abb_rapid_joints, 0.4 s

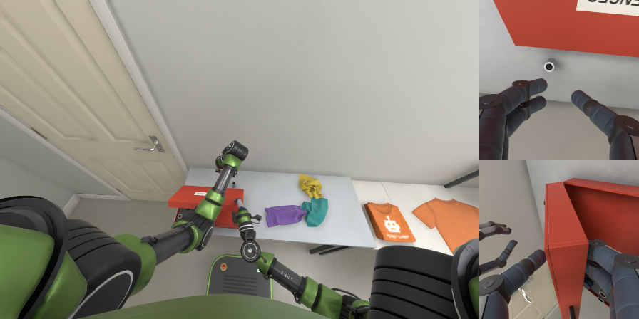R joints -62 -24 108 -95 -46 -69, 385 48 166, 69 35 -63, -67 -1 -74, 28, tips 0 -23 146, 12 22 147, -12 23 147. L joints -20 18 89 -39 -112 -81, 558 112 178, 8 -5 -100, 0 100 -5, 28, tips 0 23 146, 12 -22 147, -12 -22 147. Torso joints 744. Base. Camera 106 6 941, 59 5 -81, 8 -100 0
T_ROB_R: MoveAbsJ [-62.0,-24.4,108.3,-95.1,-46.3,-68.9], vmax, fine, tool0;
T_ROB_R: g_MoveTo 28.4;
T_ROB_R: Set_thumb [0.0,-23.1,146.0];
T_ROB_R: Set_index [11.5,22.1,146.7];
T_ROB_R: Set_middle [-11.5,22.8,146.9];
T_ROB_L: MoveAbsJ [-20.1,17.6,89.3,-39.3,-112.1,-81.4], vmax, fine, tool0;
T_ROB_L: g_MoveTo 27.7;
T_ROB_L: Set_thumb [0.0,22.7,145.6];
T_ROB_L: Set_index [11.5,-22.0,146.6];
T_ROB_L: Set_middle [-11.5,-22.1,146.9];
Set_torso [744.5];
Set_base [0.0,0.0,0.0];

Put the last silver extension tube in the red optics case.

T_ROB_R: MoveAbsJ [-62.2,-24.5,108.3,-95.4,-46.6,-68.6], vmax, fine, tool0;
T_ROB_R: g_MoveTo 27.3;
T_ROB_R: Set_thumb [0.0,-22.2,145.6];
T_ROB_R: Set_middle [-11.5,20.8,146.8];
T_ROB_L: MoveAbsJ [-23.0,23.8,69.6,-38.0,-107.1,-74.1], vmax, fine, tool0;
T_ROB_L: g_MoveTo 28.0;
T_ROB_L: Set_thumb [0.0,23.6,145.6];
T_ROB_L: Set_index [11.5,-22.2,146.5];
T_ROB_L: Set_middle [-11.5,-22.6,146.8];
